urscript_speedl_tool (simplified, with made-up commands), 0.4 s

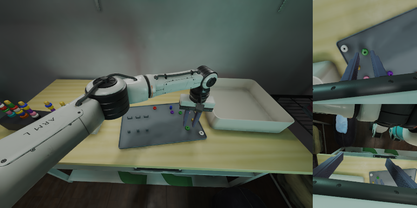R 292 150 18, 0 100 0, -99 0 11, 128. L 161 456 332, 0 100 0, -99 0 12, 33. Base. Camera 505, 0 70 72, 100 0 0

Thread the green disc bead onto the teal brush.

right: speedl(in_tool([0.000, 0.000, 0.000, 0.00, 0.00, 0.00]), a=5)
right: rq_move(0)
left: speedl(in_tool([0.000, 0.000, 0.039, 0.00, 0.00, 0.00]), a=5)
left: rq_move(189)
set_base([0.000, 0.000, 0.000])
